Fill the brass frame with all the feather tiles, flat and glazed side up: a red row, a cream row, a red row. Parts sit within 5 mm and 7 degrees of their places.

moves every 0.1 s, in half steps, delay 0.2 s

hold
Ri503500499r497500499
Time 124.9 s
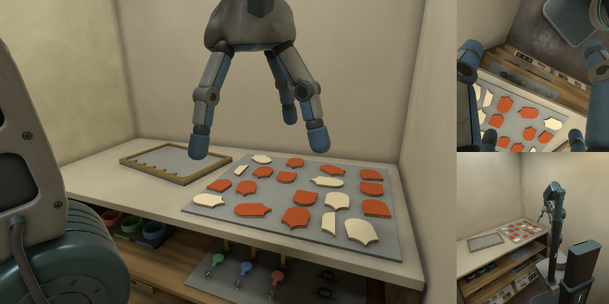C518 R506519333500600500427500569160t500407658i593500658m500593658r407500658e451477292

Ri511500495r489500495
Ri518500490r482500490
Ri521500487r479500487
hold
Ri513500491r487500491
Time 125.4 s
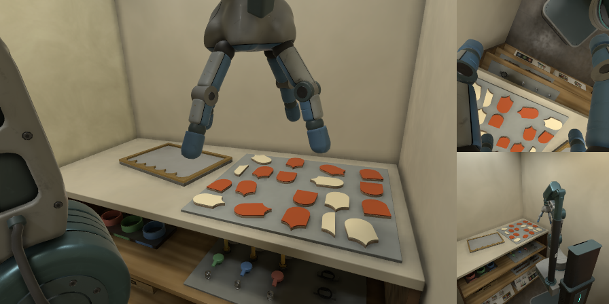C518 R506519333500600500427500569160t500407658i608500650m500593658r392500650e451477292

Ri508500494r492500494
Ri507500494r493500494
hold
R500494500i503500497r497500497
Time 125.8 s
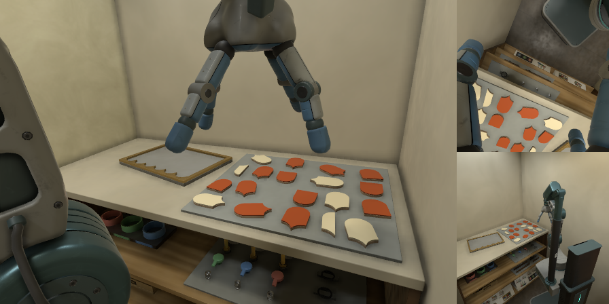C518 R506519333500600500427500569160t500407658i621500641m500593658r379500641e451477292

R500480500e500482500
R500464500i501500499r499500499e500464500
R500454500e500456500
R500452500e502458500
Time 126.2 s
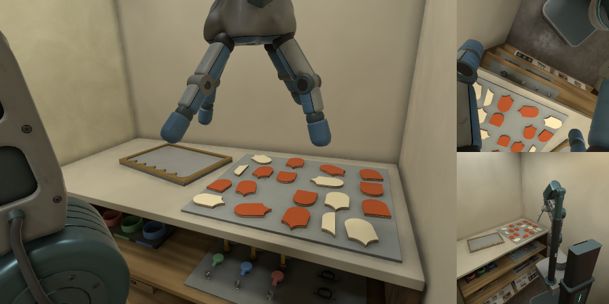C518 R506515333500600500427500569160t500407658i624500638m500593658r376500638e452473292

R500458500e500458500
R500470500e496460497
hold
hold
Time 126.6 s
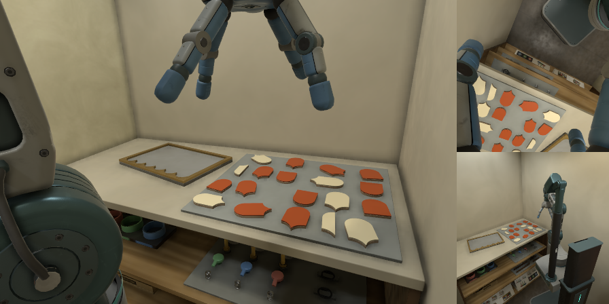C518 R506506333500600500427500569160t500407658i624500638m500593658r376500638e452464292

hold
hold
hold
B501500502
B506500509
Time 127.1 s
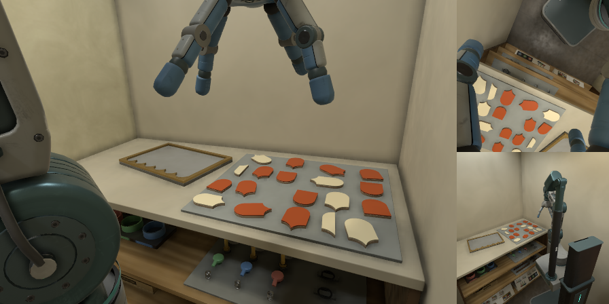C518 R506506333500600500427500569160t500407658i624500638m500593658r376500638e451464292

R500500500 B515500523
B524501538
R501502504 B531501550
R499500504 B537502558
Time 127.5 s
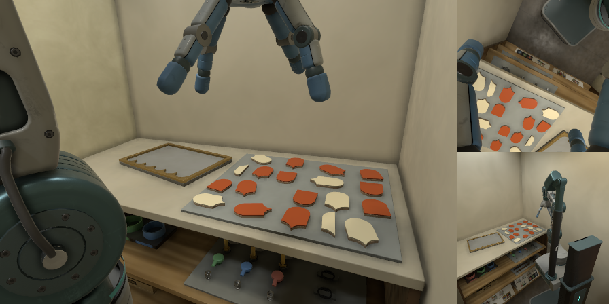C518 R506506340500600500424500565160t500407658i624500638m500593658r376500638e454464299

B542503566
B546503570
R498500502 B547503570
B546503569
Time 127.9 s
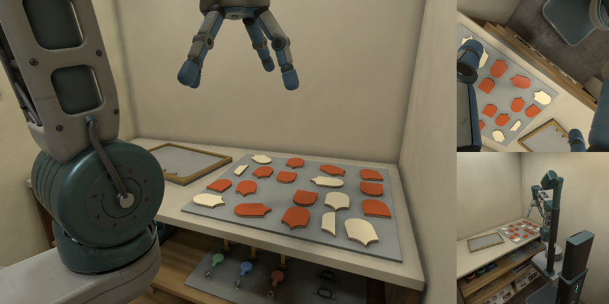C518 R499506376500600500412500547160t500407658i624500638m500593658r376500638e457464322

B543503565
B538502557
B531502547
B524501536
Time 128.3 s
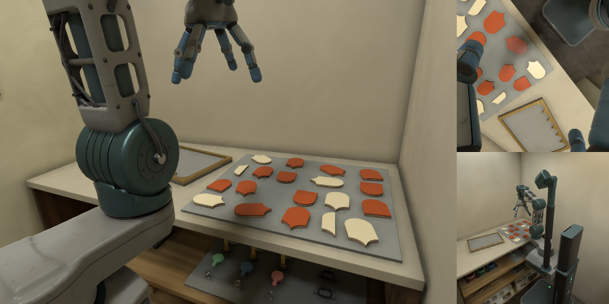C518 R488506404500600500405500530160t500407658i624500638m500593658r376500638e456464345

B516501523
R502500498 B507500509
R503500496 B507500492
B516500473
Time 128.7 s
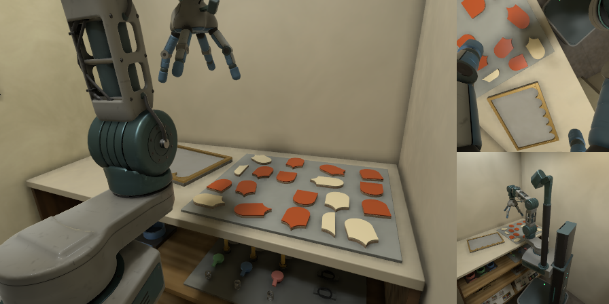C518 R480506418500600500402500521160t500407658i624500638m500593658r376500638e454464354

R503502505 B527499457
R505502505 B534499445
B536498442
B533499446
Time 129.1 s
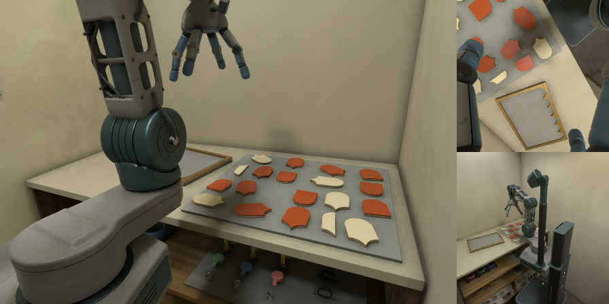C518 R495506422500600500405500532160t500407658i624500638m500593658r376500638e462464362

R500500500 B526499459
B515500477
R496498497
R494498497
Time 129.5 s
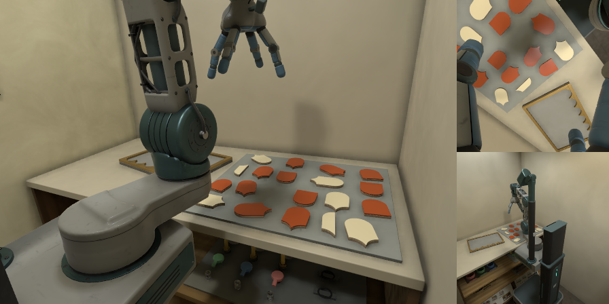C518 R513506425500600500410500544160t500407658i624500638m500593658r376500638e472464369

hold
hold
R502500500
hold
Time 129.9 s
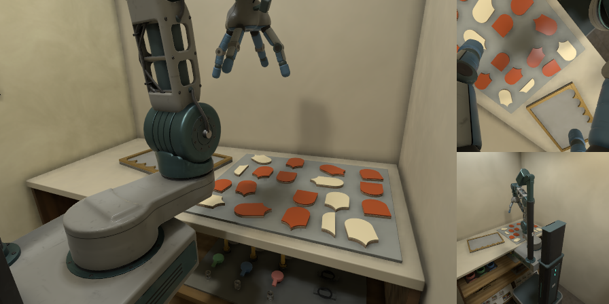C518 R512506424500600500410500544160t500407658i624500638m500593658r376500638e472464369

hold
hold
R504512493t500512500m500488500
R509526485
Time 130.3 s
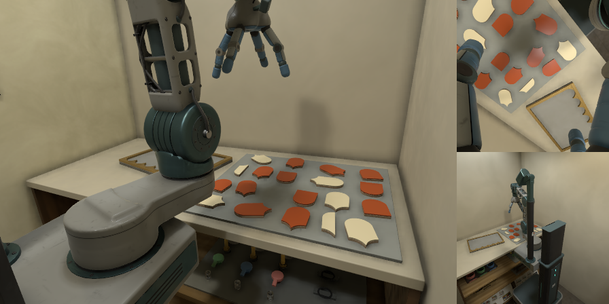C518 R512506425500600500410500543160t500407658i624500638m500593658r376500638e472464369

R518548473t500511500m500489500
R524570460t500510499m500490499
R531590447t500511500m500490500
R534600441t500511500m500489500
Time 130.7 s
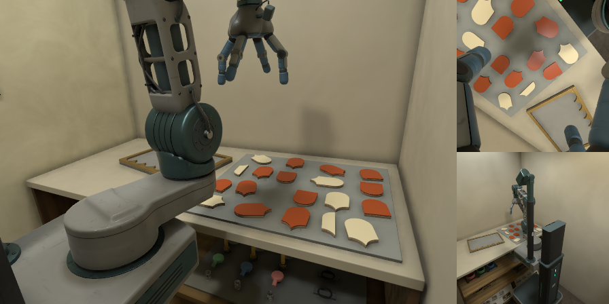C518 R514514420500600500410500543143t500419658i624500638m500581658r376500638e470464364

R536606440500502500500t500512500m500489500
R537606438t500511500m500489500
R537606438t500511500m500489500
R535606438t500512500m500489500
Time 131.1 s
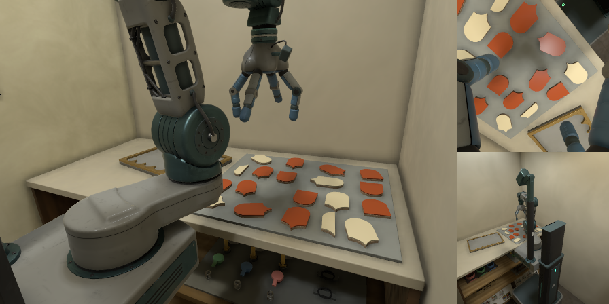C518 R522536408499600500410499544116t500434658i624500638m500569658r376500638e470465358

R536606440t500512500m500489500
R536604440t500512500m500489500
R533596445500502498500t500512500m500488500
R528582452t500511500m500488500
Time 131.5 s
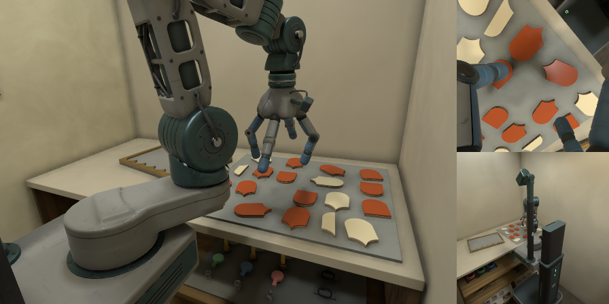C518 R529559395499600500410499544089t500448658i624500638m500556658r376500638e477464358

R521556467t500506500m500488500
R514534480t500504500m500494500
R506516491m500498499
Rt500505499i498500502m500493498r502500502
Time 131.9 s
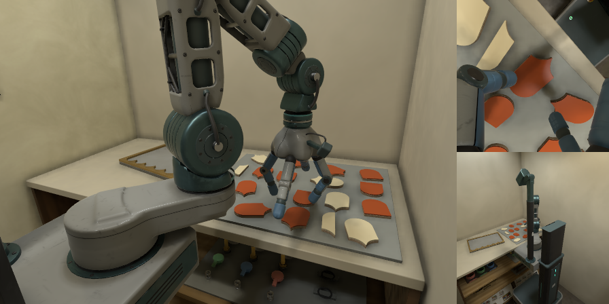C518 R535574386499600500411499545065t500459658i624500638m500543658r376500638e487463360

Rt500500499i500500499m500498500r500500499
Rt500499500i500500499r500500499
R500500500i501500499r499500499
R500510500
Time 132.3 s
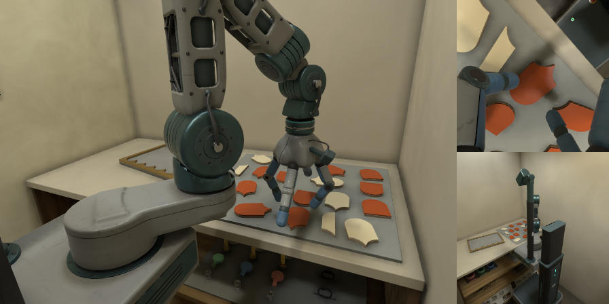C518 R535576385500600500411500545058t500462657i623500639m500539657r377500639e487463360

R502518500i500500501r500500501
R502524500
R502524500
R500522500e525502499
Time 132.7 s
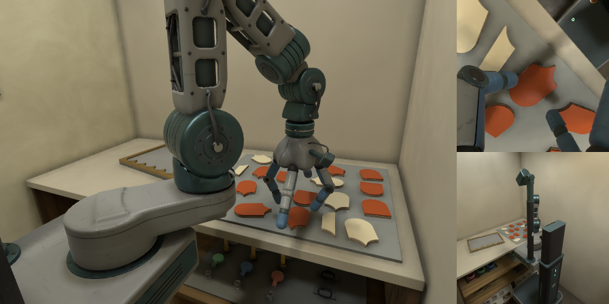C518 R535578385500600500411500545061t500460658i624500638m500540658r376500638e490463361

R500522500e529502487
R500524498r500500499e528504491
R500522500i500500499e525504499
R498514502
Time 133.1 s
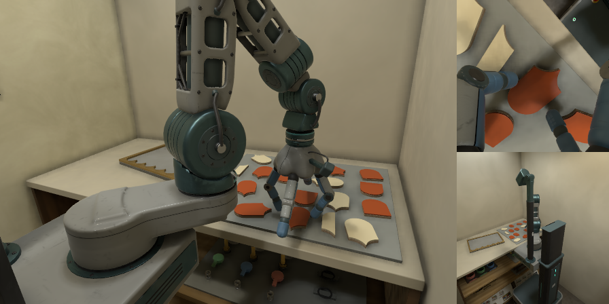C518 R535584385500600500411500545061t500460658i624500639m500540658r376500639e496464361

R500504500500500498500
hold
R500504500
Rt500505500m500495500
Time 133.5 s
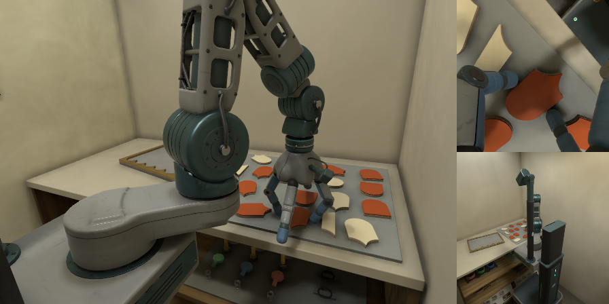C518 R535585385500600500411500545061t500460658i624500638m500540658r376500638e497464360

hold
hold
Rt500506500m500494500
hold
Rt500501499
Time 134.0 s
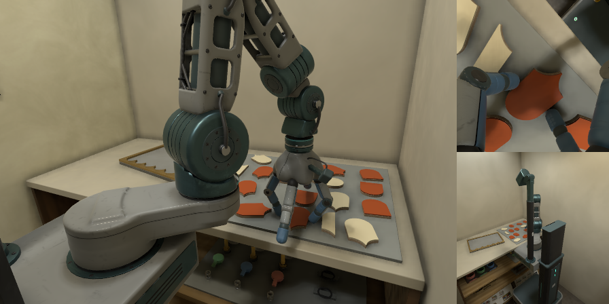C518 R535585385500600500411500545057t500463658i624500638m500540658r376500638e497464360

Rm500493499
Rm500493499
Rt500503500m500495499
Rt500507499i498500501m500491497r502500501
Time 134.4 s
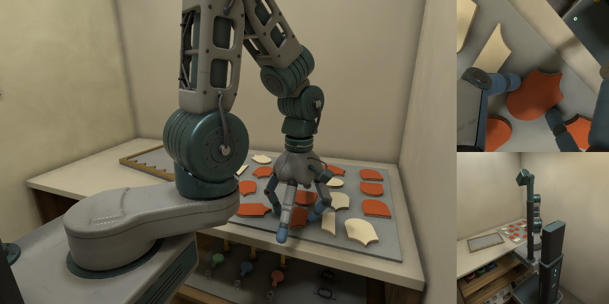C518 R535585386500600500410499544055t500464657i624500638m500538658r376500638e497464360

Rt500510497i495500505m500486495r505500505
Ri493500506m500485495r507500506
Ri493500505r507500505
Rt500507498i493500505r507500505
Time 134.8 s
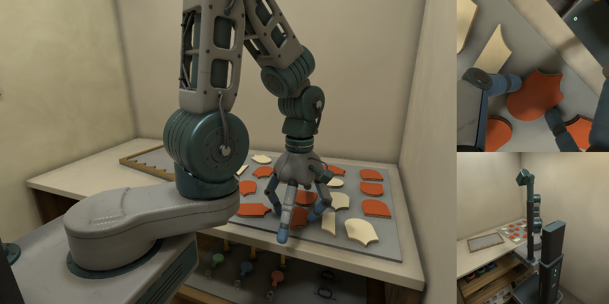C518 R535586385500600500411500545051t500467657i620500642m500537657r380500642e497464360

Ri493500505r507500505
Ri493500505r507500505
R500502498i493500505r507500505
R500488498i493500505r507500505
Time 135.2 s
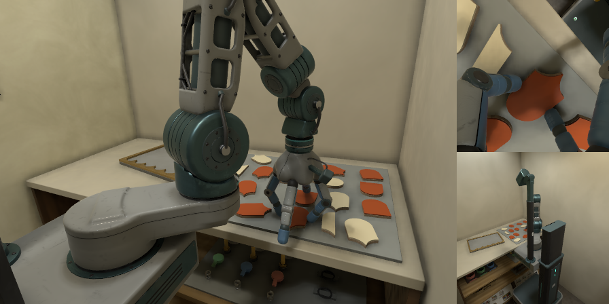C518 R535586385500600500411500545051t500467657i612500648m500537657r388500648e497464360

R500474500498502500500i493500504r507500504
R490462510500508500500i493500504m500487496r507500504
R475462522500516500500
R453472542498532500500i495500502r505500502e469498484
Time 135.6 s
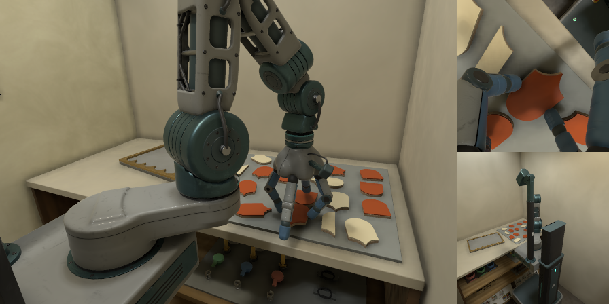C518 R534581386500600500412500547051t500466657i604500653m500536657r396500653e493464358

R433482562498550498500e485498485
R416492577498564498500e492498500
R403498587498570500500i498500501r502500501e493500525
R398500592498574500500e496502542
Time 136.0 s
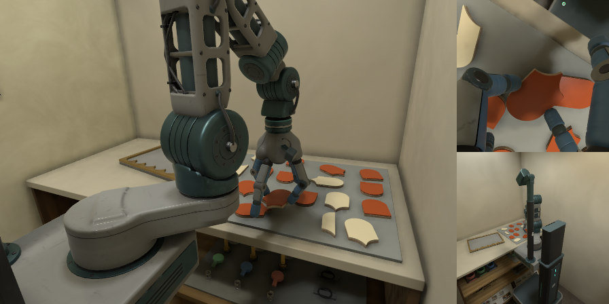C518 R518577400502600498438503578051t500466657i599500655m500536657r401500655e487463356

R396500592500574500500e498502553
R397500590500574502500e496502564
R396500592500574502500e485504577
R398500592498576502500
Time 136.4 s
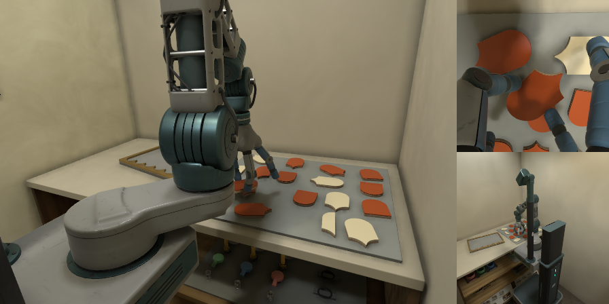C518 R499576417502600496481504598051t500466657i598500656m500536657r402500656e486463367

R398500592498576502500
R398500592500574502500
R398500592500574502500
R399500590500574502500
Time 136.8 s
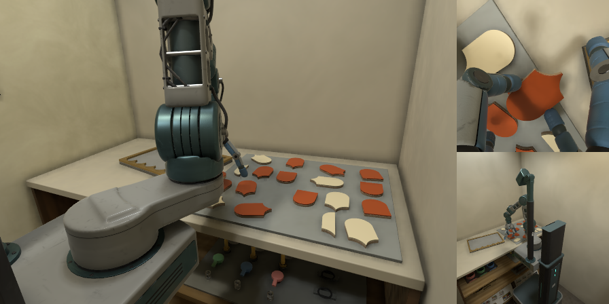C518 R477577437499600494536506593051t500466657i598500656m500536657r402500656e478465386

R399500590500574502500
R399500590499574504500
R401500591501576504500
R401500591502576502500
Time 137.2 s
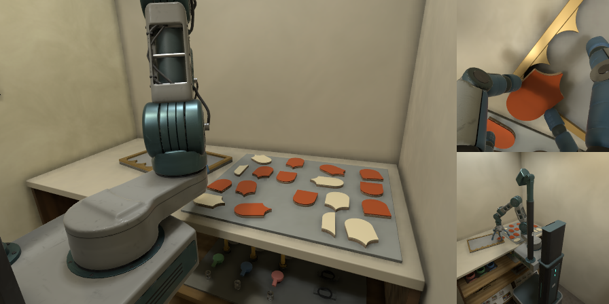C518 R455577457494600494579508560051t500466657i598500656m500536657r402500656e467468403

R401498591502574502500
R398500592502574502500
R400500593501576504500
R399500590503576505500
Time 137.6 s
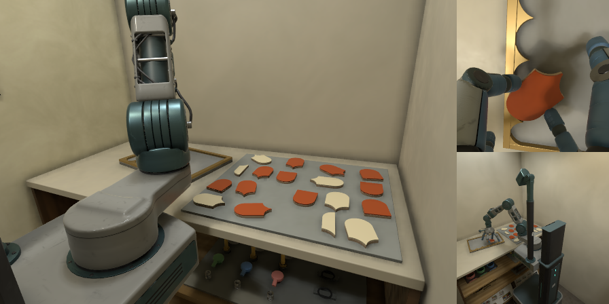C518 R433577476491600498599509509051t500466657i598500656m500536657r402500656e453473418

R401500589504574503500
R410504582504566503500
R425508573504556503500
R447512551504542501500
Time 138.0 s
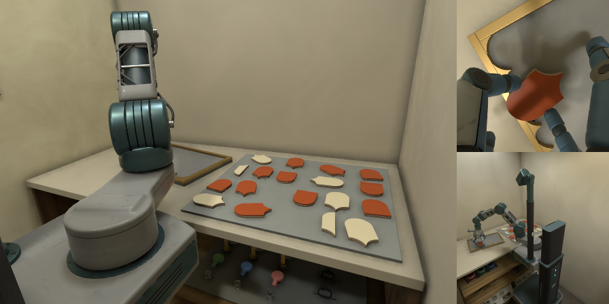C518 R412577495490599503590511457051t500466657i598500656m500536657r402500656e438482430

R470512531504526501500
R487508516502512500500
hold
R502500500502500500500
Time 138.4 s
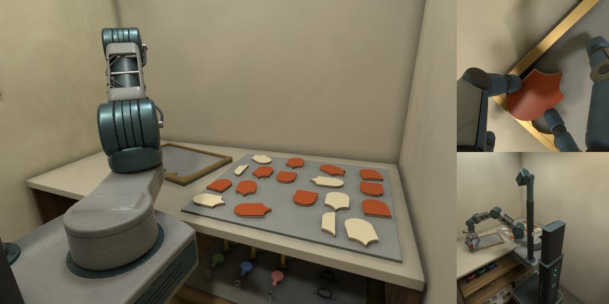C518 R404579502490599507578512439051t500466657i598500656m500536657r402500656e431488435

hold
R502498500
hold
R502504502
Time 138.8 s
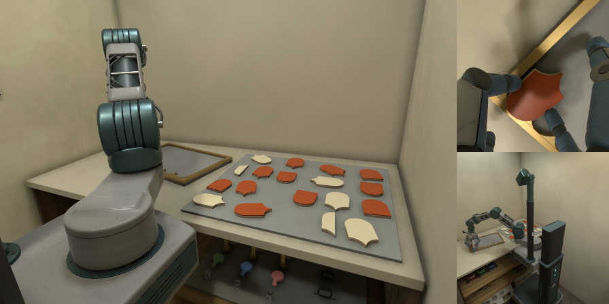C518 R404579503490599507578512439051t500466657i598500656m500536657r402500656e432488434

R503508505
R503512505
R502516502
R502512500
R500508500
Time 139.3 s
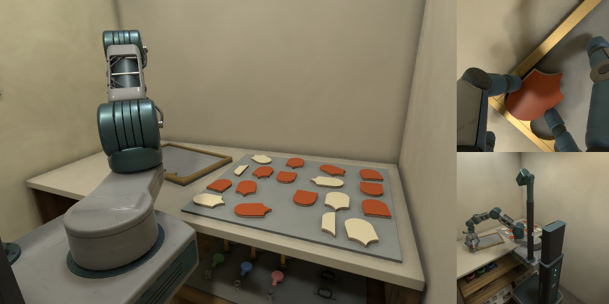C518 R404582503490599507578512439051t500466657i598500656m500536657r402500656e432489436

R493504493
R486500487
R488500489
hold
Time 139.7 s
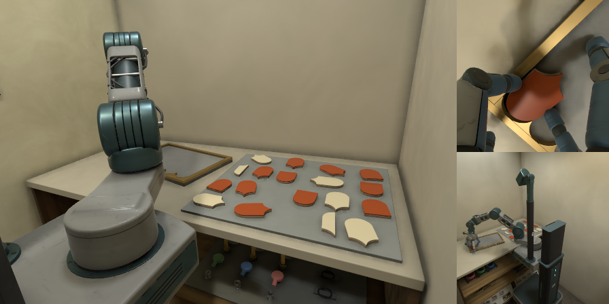C518 R404583503490599507578512439051t500466657i598500656m500536657r402500656e431489435

Rt500509497m500488497
hold
Rt500506498m500491498
Rt500502499m500497499
Rt500499500m500501500
Rt500497500m500503500
Rt500495500m500505500
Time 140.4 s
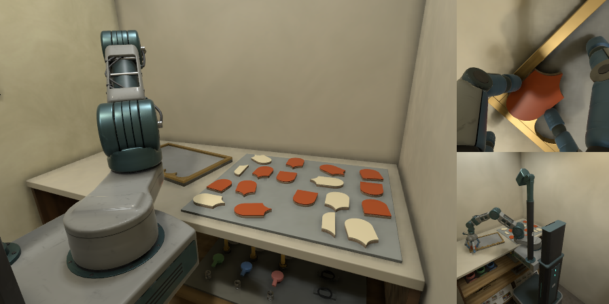C518 R402583502490599507578512439052t500466657i598500656m500537657r402500656e430489435

Rt500493500i513500493m500507500r487500493
Ri515500491m500508500r485500491
Ri515500491m500508500r485500491
Ri514500490r486500490
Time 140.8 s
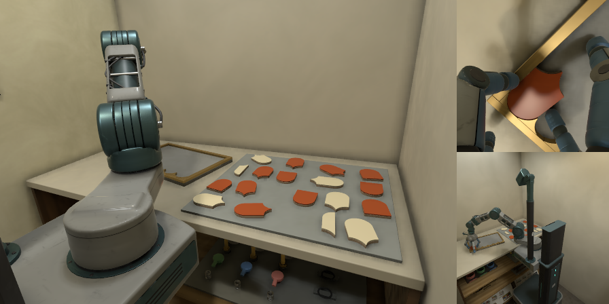C518 R402583502490599507578512439063t500459657i606500651m500541657r394500651e430489435

R500498500i511500492m500506500r489500492
R500492500i510500493m500504501r491500493
R500482500i506500495m500501501r494500495
R502472498i504500497m500496500
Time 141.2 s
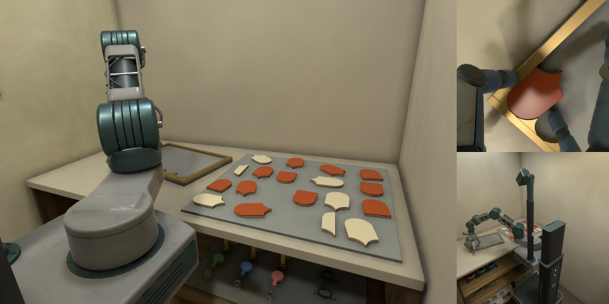C518 R402583502490599507578512439069t500458657i619500643m500546657r381500643e430489435

R513472496500498500500m500495500r497500498
R530476492500496500500
R558482483498490500500e545480486
R586488476498484500500
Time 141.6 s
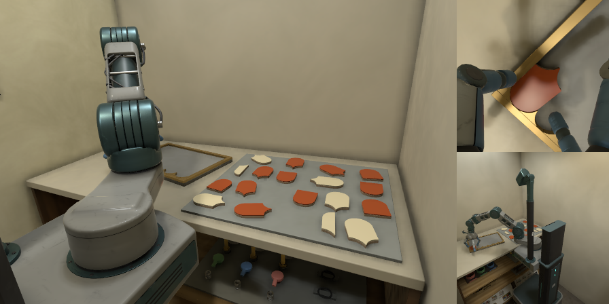C518 R404578501490599508579512440067t500458657i624500639m500544657r376500638e433485432

R612496471498480500500
R621500467498478498500
R625500463498478498500
R627500464498478498500
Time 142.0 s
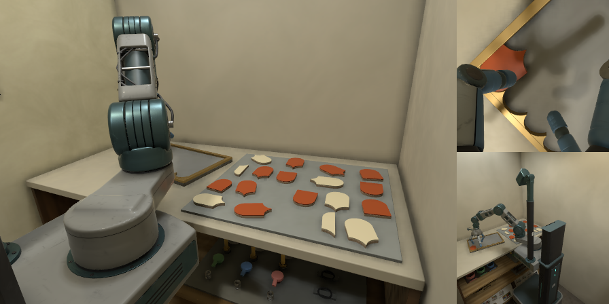C518 R424576496490599506586512450066t500458657i624500638m500543657r376500638e447480428

R629500464496478497500
R627500466496478497500
R625500465498478498500
R627500464499478496500
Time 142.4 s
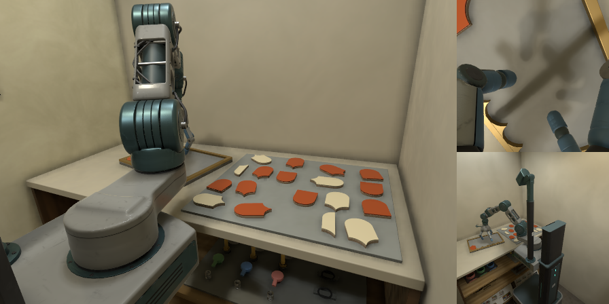C518 R451576488491600503593510465066t500458657i624500638m500543657r376500638e462476422

R627498464499478496500
R625500463498476498500
R627500464498478498500
R627500466499478496500
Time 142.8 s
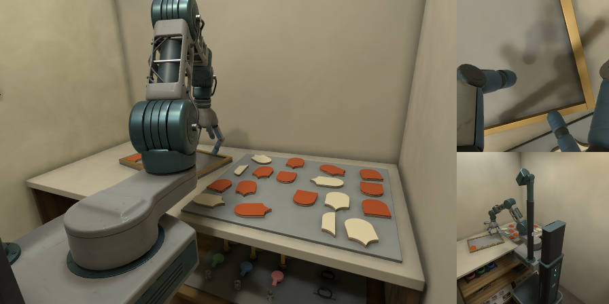C518 R478576480492600501598508482066t500458657i624500638m500543657r376500638e476475417

R627500466499478496500
R625500463501478496500
R627500464501478496500
R627500464500476498500e569518481
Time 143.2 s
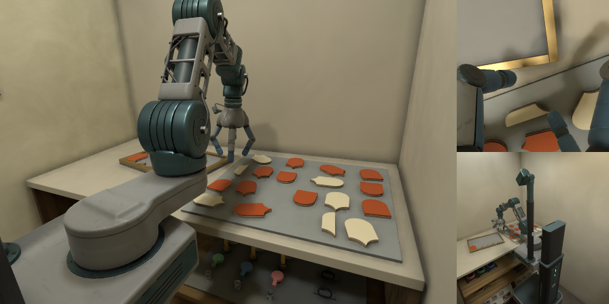C518 R505576473494600500600506499066t500458657i624500638m500543657r376500638e489476413

R625500465498476498500e569524481
R627500466501478496500
R625500465501478496500
R625500465501478496500
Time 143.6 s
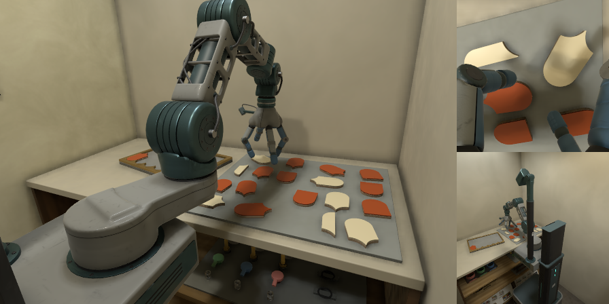C518 R533576465496600499599504516066t500458657i624500638m500543657r376500638e504481409

R627500464501478496500
R625502463501478496500
R614506467501480496500
R597512474500484498500
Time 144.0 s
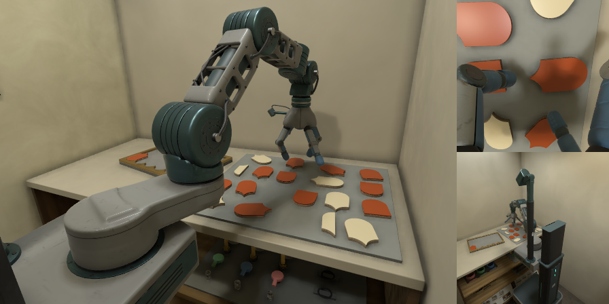C518 R560576457498600499594502533066t500458657i624500638m500543657r376500638e518489406

R569516481500488498500
R541520490502492498500
R517512495
R506504499500500498500
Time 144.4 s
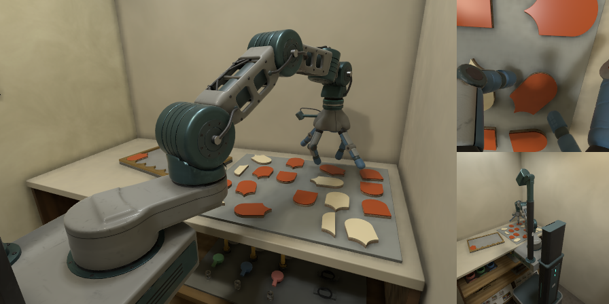C518 R579579452499600500590501544066t500458657i624500638m500543657r376500638e527499405

hold
hold
hold
hold
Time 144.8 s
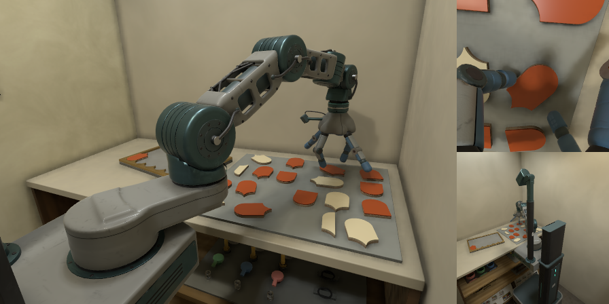C518 R580580452499600500590501544066t500458657i624500638m500543657r376500638e527499405

R498514500t500501500m500497500
R496528499500500498500t500505499i498500501m500492498r502500502
R496532499t500501500i500500499m500498500r501500500
R498524500t500504499i499500501m500494499r501500501
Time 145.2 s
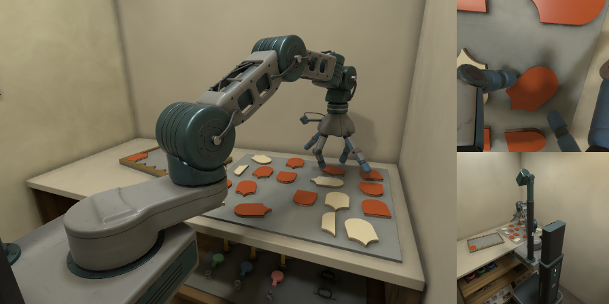C518 R579583451500600500590500544062t500459657i623500639m500540657r376500638e527500405

R500514500t500500501i501500499m500499500r499500499
Rt500504499i499500501m500494499r501500501
Rt500499501i501500499m500503501r499500499
hold
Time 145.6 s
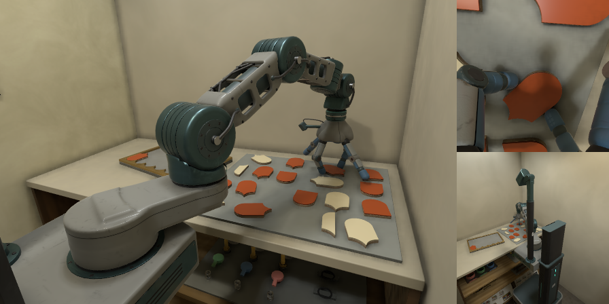C518 R579586451500600500590500544056t500461657i623500639m500536656r377500639e527500406

hold
R500506500
R500506500500500502500t500499501
hold
